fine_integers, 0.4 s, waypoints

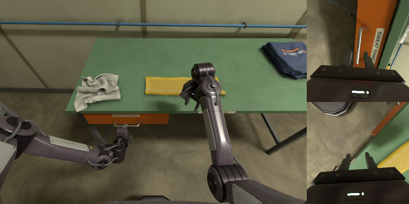R 557 -182 887, 0 0 -100, 71 70 0, 44. L 517 152 717, 82 0 -58, 58 0 82, 35. Base. Head 0 52. Camera 131 1 1465, 61 0 -79, 0 -100 0
55687,-18170,88738,12066,28962,-36,4425,51732,15153,71731,16415,16528,8546,3491,0,0,0,3,9067

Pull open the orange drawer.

55670,-18171,88708,12067,28963,-37,4425,53904,15209,70381,16353,16619,8580,3491,21,-13,1,3,9071
